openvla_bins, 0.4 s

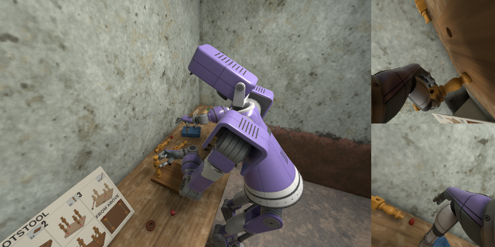R -29 25 1323, -37 62 70, -72 -66 21, 96, tips 15 -12 123, 23 106 124, 6 106 126, -10 40 66. L -164 240 991, -71 45 -54, 70 35 -63, 28, tips 14 -24 124, 24 -68 125, 6 -68 125, -10 -43 55. Base. Camera 1583, -4 -87 -50

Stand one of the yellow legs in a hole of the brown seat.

99 145 133 128 151 122 204 128 141 129 128 118 129 128 118 128 128 128 128 128 129 129 128 128 128 88 125 143 131 129 120 130 128 120 130 128 128 128 128 128 128
